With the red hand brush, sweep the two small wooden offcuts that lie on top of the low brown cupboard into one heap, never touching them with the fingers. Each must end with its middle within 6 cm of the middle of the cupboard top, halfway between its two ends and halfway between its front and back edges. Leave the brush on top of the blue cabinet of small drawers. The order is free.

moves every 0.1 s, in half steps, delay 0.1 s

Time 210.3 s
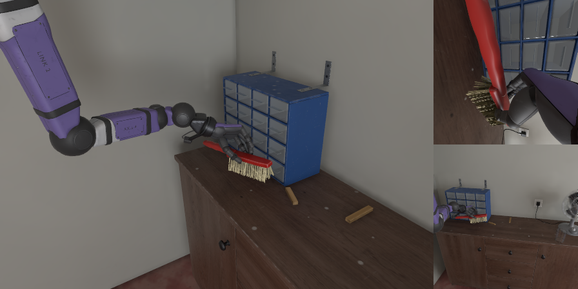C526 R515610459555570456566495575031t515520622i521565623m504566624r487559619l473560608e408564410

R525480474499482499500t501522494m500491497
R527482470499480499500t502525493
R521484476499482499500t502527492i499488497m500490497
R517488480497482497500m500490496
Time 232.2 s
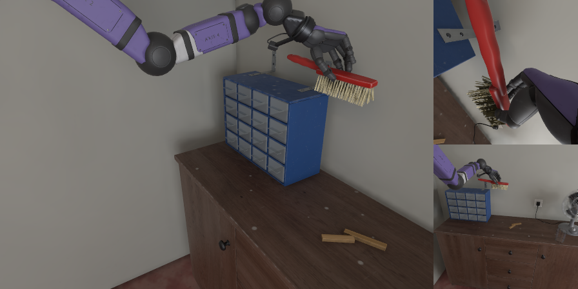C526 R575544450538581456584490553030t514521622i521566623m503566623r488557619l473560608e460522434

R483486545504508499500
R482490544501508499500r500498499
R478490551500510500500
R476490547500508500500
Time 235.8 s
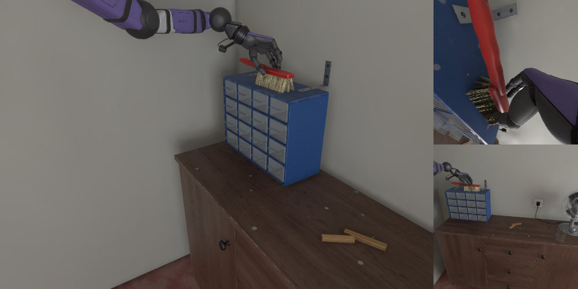C526 R541552505534576444587497550048t515513622i521576624m504575623r487570619l473571608e446506469

Rr500507500
hold
Rl500501500
hold
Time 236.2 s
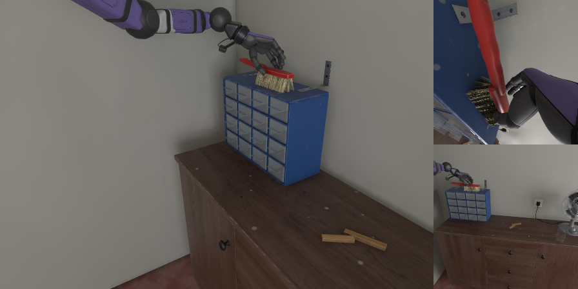C526 R541552505534576444587497550049t515515622i521579623m503579623r487580619l472581606e446506469

Rt500501500
hold
Rt500495500i500506500m501506500r500506500l500505499
Rt500494500l500506498
Rr500505500
hold
R500496500t500497500i500503500m500503500r500503500l500502499
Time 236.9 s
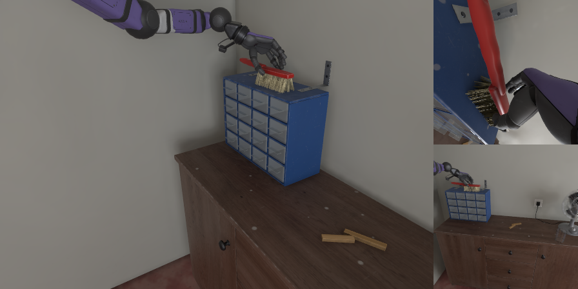C526 R541552505534576444587497550060t515510622i521585623m504585623r487586619l472587605e446506469

R499480501
R499458504t500496500i500504500m500504500r500504500l500503499
R497434506m500504500l500503499
R497422503t500496500i500503500m500504500r500504500l500503499
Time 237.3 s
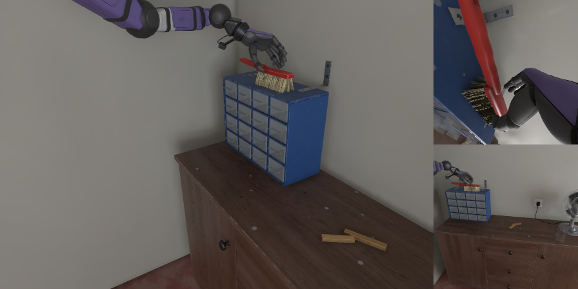C526 R541547505535576444587497550067t515506622i521589623m504589623r487589619l472590604e446504470

R504426493t500495500i500505499m500505500r500505500l500504499
R514440477t500497500i500503500m500503500r500503500
R525454452t500492499i500508498m500508499r500506500l500506497
R533462437t500496499i500503499m500503499r500503500l500503499
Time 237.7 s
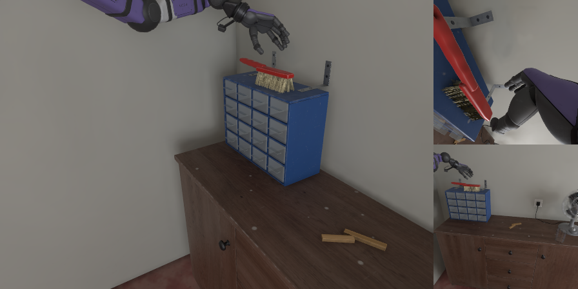C526 R542532502535576445586497550076t515502622i521593622m504594623r487594619l472594602e448502470

R532472442t500492500i500507498m500508500r500505500l499505497
R524480459
R511490480r500504500
Rr500504500
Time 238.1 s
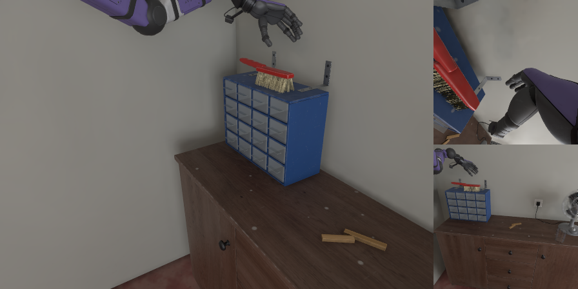C526 R548527492535576445586497550093t515493622i521600620m504602623r487600619l471599600e452504466

R499500499
hold
R500500500
hold
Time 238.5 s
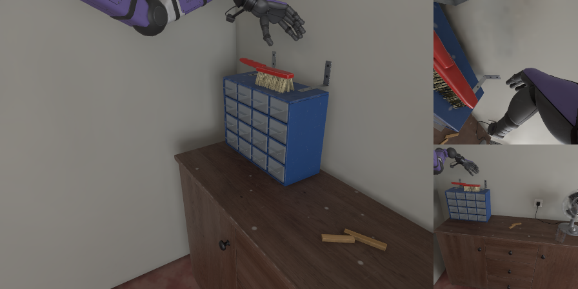C526 R548527491535576444586497550093t515493622i521601620m504603623r487603619l471600599e452504466

hold
hold
hold
hold
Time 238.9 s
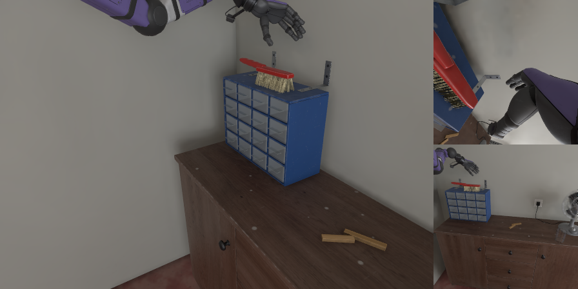C526 R548527492535576444587497550093t515493622i521601620m504603623r487603619l471600599e452504466

done
